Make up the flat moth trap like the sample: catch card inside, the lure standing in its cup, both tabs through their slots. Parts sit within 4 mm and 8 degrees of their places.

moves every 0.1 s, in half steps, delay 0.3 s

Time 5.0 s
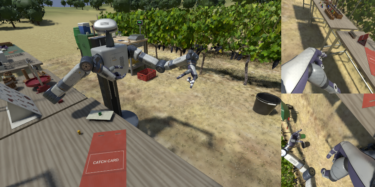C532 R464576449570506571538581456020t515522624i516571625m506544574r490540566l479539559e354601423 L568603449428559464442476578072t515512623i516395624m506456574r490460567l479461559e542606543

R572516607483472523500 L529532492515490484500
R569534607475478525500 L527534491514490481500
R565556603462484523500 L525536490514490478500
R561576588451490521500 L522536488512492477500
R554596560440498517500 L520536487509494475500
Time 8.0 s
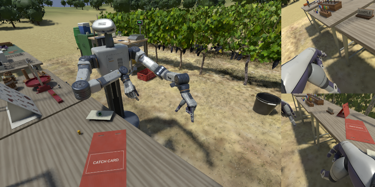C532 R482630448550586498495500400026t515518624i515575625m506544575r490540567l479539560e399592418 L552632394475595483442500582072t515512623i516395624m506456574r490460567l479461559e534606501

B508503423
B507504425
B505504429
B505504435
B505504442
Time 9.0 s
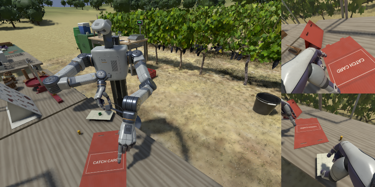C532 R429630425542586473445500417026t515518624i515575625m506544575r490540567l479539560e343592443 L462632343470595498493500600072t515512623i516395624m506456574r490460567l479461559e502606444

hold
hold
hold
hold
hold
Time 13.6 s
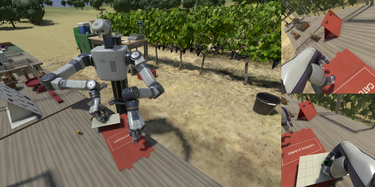C532 R435633397548587486472500404007t515531624i516561626m507545564r490542557l478542551e338589447 L480630358488599491466505594022t515478625i515426626m506457574r490460567l479461559e518617450

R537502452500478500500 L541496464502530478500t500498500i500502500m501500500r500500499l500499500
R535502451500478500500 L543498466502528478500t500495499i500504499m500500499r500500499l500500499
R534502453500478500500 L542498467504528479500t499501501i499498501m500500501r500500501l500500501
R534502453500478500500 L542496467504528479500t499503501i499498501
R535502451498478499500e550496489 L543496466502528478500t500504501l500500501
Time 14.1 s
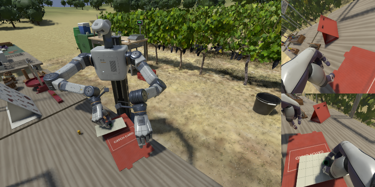C532 R444634385549587496492500400007t515531624i516561626m507545563r489543556l478542551e346588444 L492629349506600494493506600013t516473623i516434624m506457573r490460565l479461559e521608447

R534502453498480499500e551496490 L541498469501526479500
R521502471498488499500e536496492 L524498480500518488500
Rt501510498i501491497e514502497 L510500492
R500498500t501506499i500495498
R499500502500500500500t501505499i500496499m500499502r500500502l501499501
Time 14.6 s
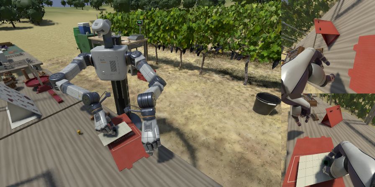C532 R453635373549587506511500401007t515531624i516561626m507545563r489543556l478542551e358587441 L503629340523597493518502598017t515475625i515431626m506457574r490460566l479461559e519601444

Rm500499503r500499502l501499502
Rr500499503
R500500500i501494498m500500502l500499502
R508502503500502500500 L492504505504504505500t500510500i500490500
R522506509498506499500 L476512511509512513500t500522500i500478500
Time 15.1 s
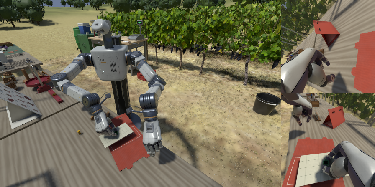C532 R454635371549587507513500401007t516531624i515562626m507544564r490542557l478541552e359587441 L504628339525597492522502598017t515476625i515431626m506457574r490460566l479461559e519600443

R535514512498508499500 L467520515511520521500t500529500i500471499
R538518515499510497500 L464522515513522525500t500525499i500476498
R531520510499508497500 L464522515513522525500t500518498i500484498
R521524508 L462522516513522525500
R510528504 L463522517513522525500
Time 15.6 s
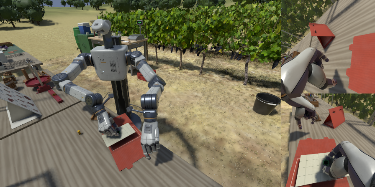C532 R458636373550586504510499401007t516531624i515561625m507544566r490542559l478540554e362588441 L500631341517598495529500596046t515495625i515410626m506457574r490460566l479461559e519601443

R506530502 L463522517513522525500
R504524500e506508502 L463522517514522523500
R500518500e506502499 L464524515514522523500
R500510500 L463522514513522525500
R498508499 L464524515513522525500
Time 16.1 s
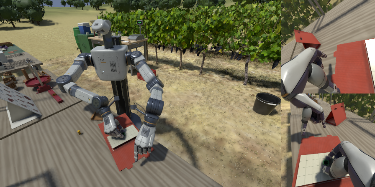C532 R463643374551586503507499400007t516531624i515561625m507544566r490542559l478540554e366592441 L490636346495600506548497588071t515512623i515396624m506457574r490460566l479461559e515603442

Rt499502499i500497499 L471518512510518518500
R500502500t501500500i500499500 L484508507
Rt500498500i500502500
Rt500496500i500504500 L502500501500500500500
hold
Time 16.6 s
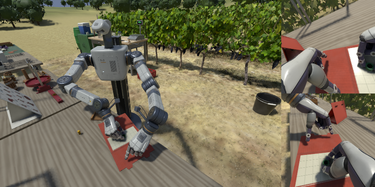C532 R464646374551586502507499400007t516531624i515562625m507544566r490542559l478540554e367593441 L480642350478596519564499577071t515513623i515396624m506457574r490460566l479461559e507600439

hold
hold
hold
hold
hold
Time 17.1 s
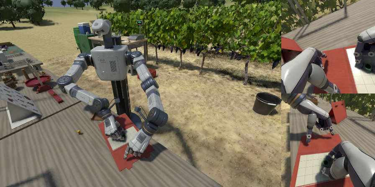C532 R464646374551586502507499400014t516526624i515566625m507544566r490542559l478540554e367593441 L480642350477595520565499576071t515513623i515396624m506457574r490460566l479461559e507600438

R500498500t500499500i500501500
R500486500t500495500i500505500m500499503r500499503l500500502 L500510500
R500474500t499496500m500498504r500498503 L500522500
R497468501m500499504r501498504 L498524499
R492470502m499500505l501500502 L498518499
R475474503500506500500i500501500r500500502 L500514500
R459480509500510500500m500500502r500501503l501499503 L500514500
R446486511500512500500m500501502r500500502l500500502 L499508497500498500500
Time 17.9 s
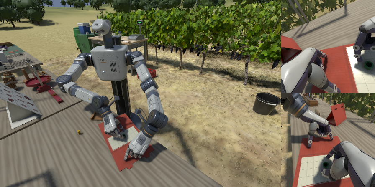C532 R463641375551586502507499400019t515523624i515570625m507543570r490540563l478540556e366591441 L480646350477595520565499576071t515513623i515396624m506457574r490460566l479461559e506601438

R443492512502512501500m500501501r500500502e445490508 L499506494502496501500i500498499
R441496510502512501500l500500501e447492509 L499506487502494501500t500499500
R441498510502512501500e449492510 L496506483500492500500i500497499
R440496512500512500500e447496514 L496506483501490498500t500498501i499495499
R440496512500512500500e448496515 L498506485501488498500i499495498
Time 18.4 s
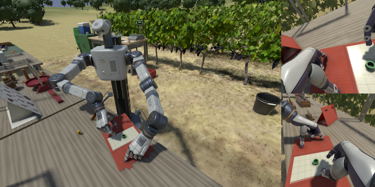C532 R451636377551586498497499400020t515522624i515572625m506543574r490540566l478540559e356589442 L480647350476595520563500577072t515514623i516397625m506457574r490460566l479461559e505600438

R441496510502512501500 L497506482501488498500t500497501
R441498510502512501500 L496506483501490498500
R441496510502512501500 L497506486500492500500i498496499
R440498512500512500500 L499504490500494500500t499498500
R441496510500512500500e454490521 L500492493
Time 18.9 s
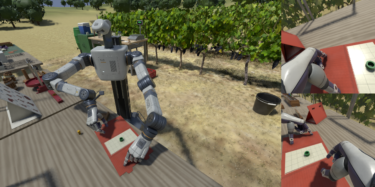C532 R436635380550586492486499401020t515522624i515572625m506544574r490540566l478540559e342588445 L479647345475595518556499583072t516513623i516395624m506457574r490460566l479461559e501597436

R441496510502512501500 L502474497t499488503i500510502
R440494512502514501500 L515444495t500482502i501521503
R442496513502514501500 L531426496499498497500t500484501i501520502
R441496515500512500500 L534432495493498489500i500515501
R440496512500512500500 L532460499491498478500t500491499i500513500
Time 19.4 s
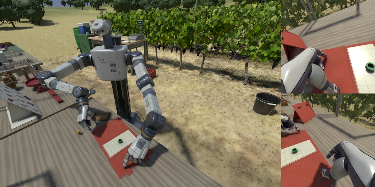C532 R421634383549586487475500403020t515522624i515572625m506544574r490540566l478540559e330586451 L479644344474595517553499585064t515507624i515398624m506457574r490460566l479461559e499593435

R441496510500512500500e462490526 L529482499489496472500t500487500i500513500
R441494510502512501500 L528488496487496468500t500487500i500512500
R440494512502512501500 L530490498485496467500t500489500i500505500
R445496513500512500500 L530490498484496469500t500492500i500505500
R466498509500508500500 L530492498486496470500t500500499i500504500e531506515
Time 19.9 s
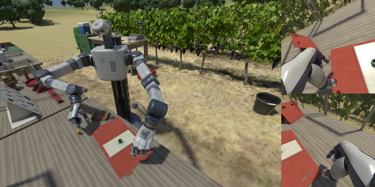C532 R406633386547586482464499407020t515522624i515572625m506544574r490540566l478540559e320586458 L488632342489599510551497586030t515486624i515424625m506457574r490460566l479461559e507594437

R488500504 L528496496487496468500t501496499i501510498m500500498r500500498l500500498
L531494496487496468500t500499500i500501500m500500501r500500501l501500500
L531496496487496468500t500494499i500503499m500500499r500500499l500500499
L530494498487496468500t499501501i499498501m500500501r500500501l500500501
L527494498486496470500t500497499i500504499m500500499r500500499l500500499
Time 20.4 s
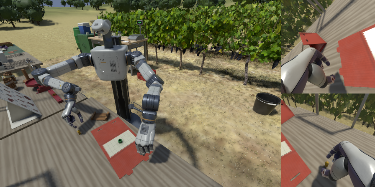C532 R396632388546586479458500409020t515522624i515572625m506544574r490540566l478540559e313585463 L496630341518598497547494588017t515477624i516434625m506457573r490460565l479461559e515597441

L520496498491498480500t500501501i500497501m500500501r500500501l500500501
hold
hold
Lt500501500i499499500
hold
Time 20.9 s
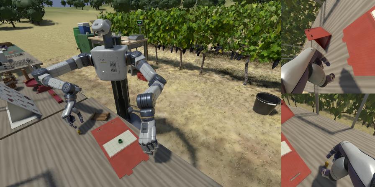C532 R396632388545587479458500409020t515522624i515572625m506544574r490540566l478540559e313585463 L504629340540591488543493590015t515474624i516433625m506457573r490460565l479461559e519599443

R495510492t500503500i500497500r500501499
R491528480t500506499i500494499m500500497r500500497l500500498
R487542475t500503500i500497500m501500500r500500499l500499500
R490544482t500499500i500501500m500500501r500500501
R495538492
R499528497500500500500
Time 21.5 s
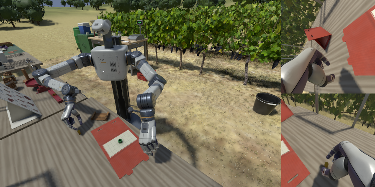C532 R395636386545587479458500409015t515526624i516568625m506544572r490540565l478540558e313586463 L504629340540591488543493590017t515476624i515431626m506457574r490460566l478461560e519599443

R500518500
R500508500i499500500
hold
hold
R500500500t500504500i500495500
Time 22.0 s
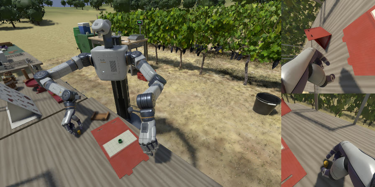C532 R394643384546587479458500409018t515524624i516570625m506544574r490540566l478539559e314591463 L504629340540591488543493590017t515476624i515431626m506457574r490460566l478461560e519599443

hold
Rt500504500i500495500
Rt500504500i500495500
Ri500495500
Rt500503500i501495500
Rt500503500i501494500
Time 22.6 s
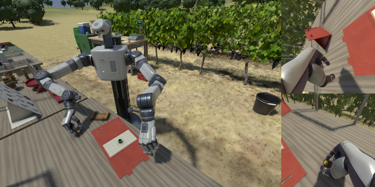C532 R394643384545587479458500409012t515528624i515565625m506544574r490540566l478539559e314591463 L504629340540591488543493590017t515476624i515431626m506457574r490460566l478461560e519599443

Rt500503500i501495500
Rt499504500i500495500
Rt500502500i500497499
Rt500505498i500494497m500500497r500500497l501501498
hold
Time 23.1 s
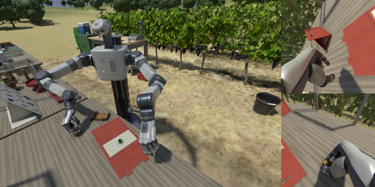C532 R394643384545587479458500409005t515531624i516558626m506544574r490540566l478539559e314591463 L504629340540591488543493590017t515476624i515431626m506457574r490460566l478461560e519599443

Rt501508498i501493498m500500497r500500497l501501497
Rm500500497r500500497
Rm500500497r500500497l500500498
Rm500500497l500500498
hold
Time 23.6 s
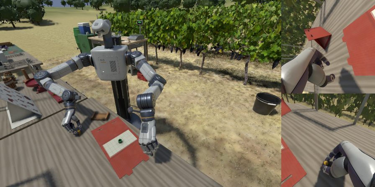C532 R394643384545587479458500409004t515532624i516557625m506544571r490540563l479540557e314591463 L504629340540591489543493590017t515476624i515431626m506457574r490460566l478461560e519599443

R500496500m500500497r500501498l500501498
R500474500e500478496
R508452498
R534450491501496503500
R566466482502490508500
R588486473504486512500
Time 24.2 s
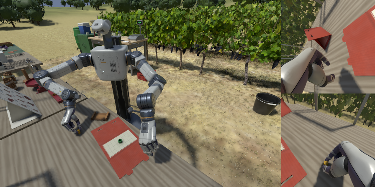C532 R394640384545587479458500409004t515532624i516557626m506544566r490541559l479541553e314589463 L504629340540591489543493590017t515476624i515431626m506457574r490460566l478461560e519599443

R599498470504484512500e587490441
R605502472504484512500e591488446
R602502472503486511500e597488450
R602502472503486511500e603490456
R604502471501484513500
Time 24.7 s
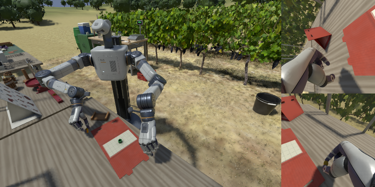C532 R413635378540591486468500405004t515532624i516557626m506544566r490541559l479541553e327585452 L504629340540591489543493590017t515476624i515431626m506457574r490460566l478461560e519598443

R604502471501484513500
R602502472503486511500
R602502472503486511500e617494486
R594502474503486511500e617494494
R563500483500490507500
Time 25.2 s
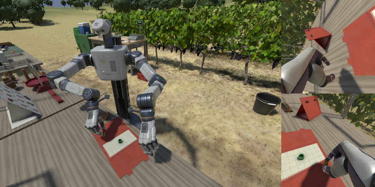C532 R440635371532595494481500402004t515532624i516557626m506544566r490541559l479541553e354583442 L504629340540591489543493590017t515476624i515431626m506457574r490460566l478461560e519598443

R525500494
hold
hold
hold
R517506496
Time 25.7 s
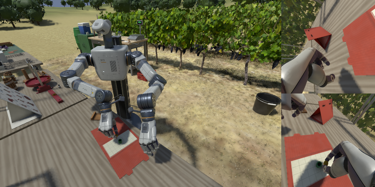C532 R455636367526597497489500401004t515532624i516557626m506544566r490541559l479541553e376582440 L504629340540591489543493590017t515476624i515431626m506457574r490460566l478461560e519599443

R530508493502502501500
R528510494
R517508496
R506508499
R503508499498500499500
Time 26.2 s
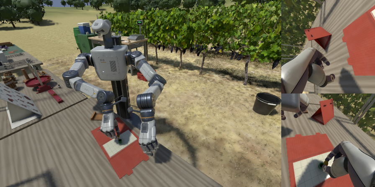C532 R459637366526597498488501401004t515532624i516557626m506544566r490541559l479541553e380583440 L504629340540591489543493590017t515476624i515431626m506457574r490460566l478461560e519599443

R502510501498500496500
R502510501498500492500
R496510500498500485500
R491508499498500477500
R487510501498500470500
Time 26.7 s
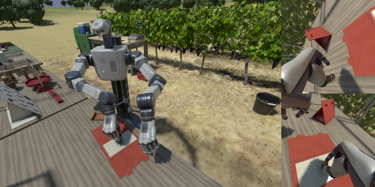C532 R461639366527596497488500401004t515532624i516557626m506544566r490541559l479541553e383585441 L504629340540591488543493590017t515476624i515431625m506457574r490460566l478461560e519599443

R487510501498500470500e444526503
R491508499497500479500e463518503
R497506501499500490500e482508503
R500504500500500496500
hold
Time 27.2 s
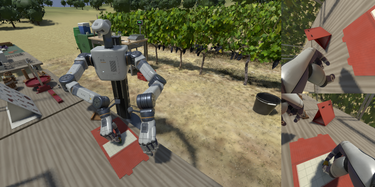C532 R459641366547588495488500401004t515532624i516557626m506544566r490541559l479541553e372590441 L503629340540591488543493590017t515476624i515431626m506457574r490460566l478461560e519599443

hold
hold
R500500500
R502500501
R501500503
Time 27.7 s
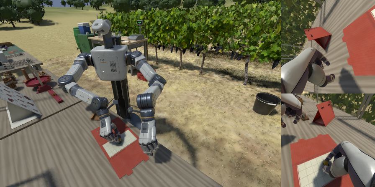C532 R459642366550586495488501401004t515532624i516557626m506544566r490541559l479541553e370592441 L504629340540591489543493590017t515476624i515431626m506457574r490460566l478461560e519599443

Rt501505499i501495499
Rt500502500i500498500
Rt500499500i500501500
Rt500497500i500503500
Rt500495499i499505499
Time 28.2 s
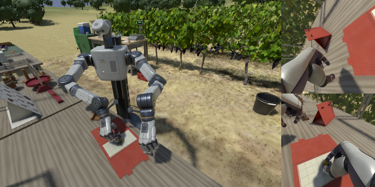C532 R459642366550587495488501401004t515532624i516558626m506544566r490541559l479541553e369592441 L504629340540591488543493590017t515476624i515431625m506457574r490460566l478461560e519599443

Rt500496500
Rt500499500i499505500m500500502r500500502l500500502
Rm500498504l500498503
R500498500t500497500i500506500m500498504
R500484500m500499504r500500502l501498503 L496504500
R500468500500498500500l501500502 L491508499
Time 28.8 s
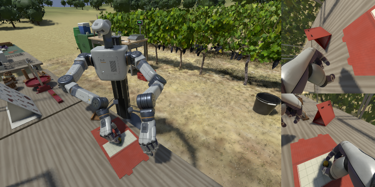C532 R459642366550587495488501401011t515527624i515563625m506544566r490541559l479541554e369592441 L504629340540591488543493590017t515476624i515431626m506457574r490460566l478461560e519599443

R497454505497496501500m500500502r500500502 L487510499
R491450514494492501500m500501502r499500502l500500501 L487510499
R485468524489482503500l500500502e458482499 L487510499
R479488529483472504500r500500502e443490504 L489510498
R476504534479466503500m500501501r500500502 L489510498
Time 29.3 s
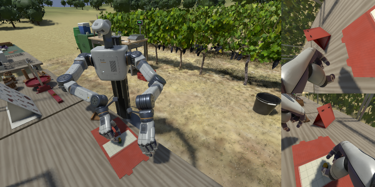C532 R459636366550587495489500401016t515525624i515569625m506542572r491541563l479539558e368589440 L502630340540591489543493590017t515476624i515431626m506457574r490460566l478461560e519599443

R475506536479466503500 L489510498
R476508539479466503500r500499501 L488508500499502502500
R477506537479466503500 L488508500
R475508536481466504500 L489510498
R474508538481466504500 L488510497
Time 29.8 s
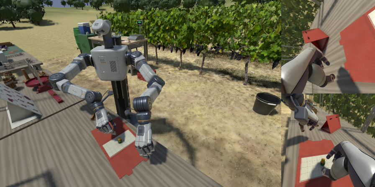C532 R453633374548587493513485402017t515524624i515569625m507543574r490541565l479539560e354587442 L499633339540591489543493590017t515476624i515431626m506457574r490460566l478461560e517600442

R474508538481468504500e453486515 L487510499
R474506538479468503500 L488510500
R475506536480466502500 L488510500
R475508536482466503500 L489510498
R475506536481466504500 L489510498
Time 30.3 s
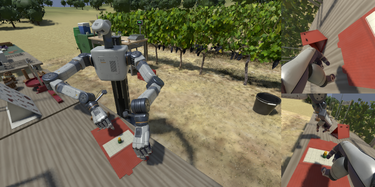C532 R447634384547588491541469414017t515524624i515569625m507544574r490540566l479539560e341587446 L496635339539591488544493590017t515476624i515431625m506457574r490460566l478461560e515602442

R474506538479466503500 L489510498
R474506538479466503500 L488510500498502499500
R474508538481466504500 L487508499
R477508537481466504500 L488508497
R477508537481468504500 L489510498
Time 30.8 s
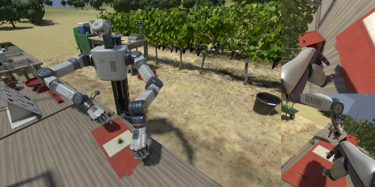C532 R441636393548587489565457437017t515524624i515569625m507544574r490540566l479539560e332579449 L493637339539591488544493590017t515476624i515431625m506457574r490460566l478461560e514603442

R474508538481468504500 L489510498
R475506536481468504500 L488510500
R485504524489478503500
R495502508
hold
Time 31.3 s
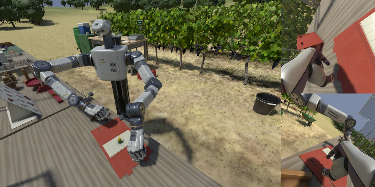C532 R434638403548587487580451467017t515524624i515569625m507544574r490540566l479539560e330568451 L490640338539591487544494589017t515476624i515431625m506457574r490460566l478461560e512604441

R501502498500500500500
R500500500
hold
R501508498 L499508502
R505524496500502500500 L495524504502502501500
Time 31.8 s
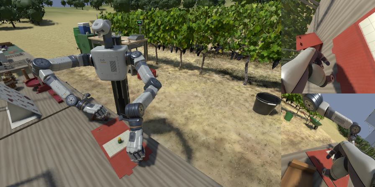C532 R432638406548587487584450478017t515524624i515569625m507544574r490540566l479539560e330565451 L489641338539591487544494589017t515476624i515431626m506457574r490460566l478461560e511604441

R506532494 L495532504
R506528494 L495530504
R503518495 L495518504
R505510496 L496510507
R506504494 L496502507
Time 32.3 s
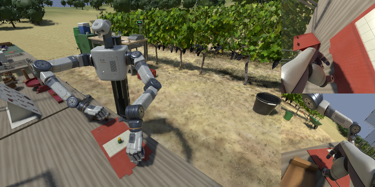C532 R433642405548587487584450477017t515524624i515569625m507544574r490540566l479539560e330569450 L489644339539591487545493589017t515476624i515431626m506457574r490460566l478461560e511606442

R507504493 L496502507
R506504490 L494502506
R506504490 L494502506i501501500
R507502493t497500500 L492498505i501503499
R506498494 L492494505i502506499
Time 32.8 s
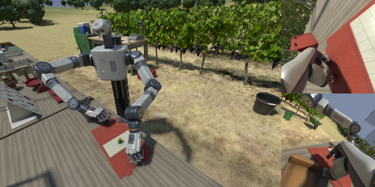C532 R434644404548587487583450477017t516525624i515569625m507544574r490540566l479539560e332571449 L488647340539591487545494589018t515476624i514430626m506457574r490460566l478461560e512608443

R506494494t495503500 L493492503i502508499
R503492495t494505500 L493490503i502509499
R503488495t493507499 L493488503i503510499
R502484497t493510498 L493486503i503510498
R503480495t493513498 L495486504i503511498
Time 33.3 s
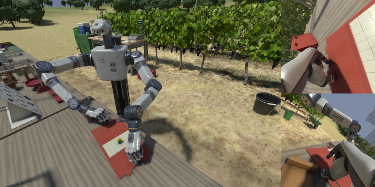C532 R435643403548587487584451477023t519519625i515569625m507544574r490540566l479539560e333569449 L487646341539591487544493589020t515476624i514425626m506457574r490460566l478461560e512608443

R503476495t492515497 L495484504i503511498
R504472493t492516497 L492482505i503511498
R505468492t492518497 L491478504i503512498
R506466490t492518496 L489474507e507486497
R510462488t492519496 L487472509i503513498
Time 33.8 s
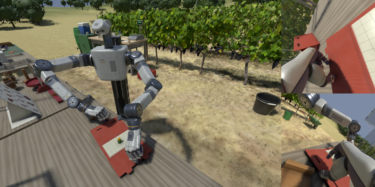C532 R435640403548587487584451476025t517516625i515569625m507544574r490540566l479539560e333566449 L487643341539591487544494589019t515476624i514428626m506457574r490460566l478461560e513607443

R512460484t492518496 L485472512
R514460481t493518496 L484472514i503513497
R517462477t493518495 L483472515i504514497
R520464475 L482476517
R523468472 L482480517
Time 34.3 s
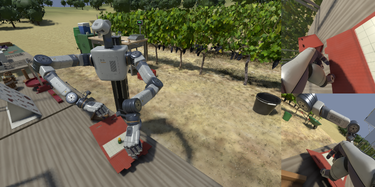C532 R436631401548587487584451476020t516522625i515569625m507544574r490540566l479539560e335558450 L486636342540591487544494590018t515476624i514428626m506457574r490460566l478461560e514604442

R524474473 L484484518i503513497
R520486479t497506499 L487492513i503513497
R511500490t499501501 L494504506i503513497
R500516504t501496502 L502516497
R489534517t502493503 L509528489
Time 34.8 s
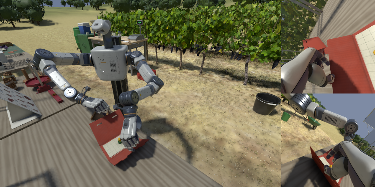C532 R439621397548587486584450477006t510536621i515569625m507544574r490540566l479539560e341550450 L483628346539591486544495589017t515476624i515430625m506457574r490460566l478461560e516602442

R484546521t503491503 L515538484
R484552521t503492503 L515544484
R488550516t501495501 L514544485i503511497
R489544514 L510538488
R490532512t498502499 L507526485500506504500t500496500i500506500
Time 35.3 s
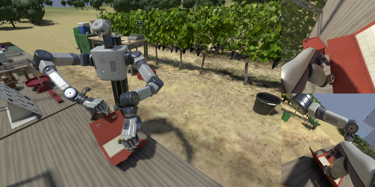C532 R438624399548587486584450477012t513530623i515569625m507544574r490540566l479539560e338553450 L484630344539591486545495589017t515476624i515432625m506457574r490460566l478461560e515602442

R493516507 L505512482495518511500i499501501
R497506505t498504499 L505502477494526517500t500495500i499499501
R498500503t499502500 L509494475490528520500i499500500
R497500505t500501500 L509494475490528520500t501491498i501509498m500500498r500500498l501500498
R498500506 L509496475490526520500t500497499i500502499m500499500r499500500l501500500
